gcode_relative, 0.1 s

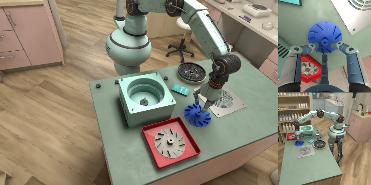R 92 -678 939, -1 0 -100, 37 -93 -1, 38, tips 0 -26 146, 24 14 147, -23 13 146. Base. Camera -414 -1019 1560, 29 61 -74, 93 -35 7

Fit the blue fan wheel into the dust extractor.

G91 G1 X0.1 Y-0.2 Z-6.5 A0.1 B0.1 C-1.6 S37.8
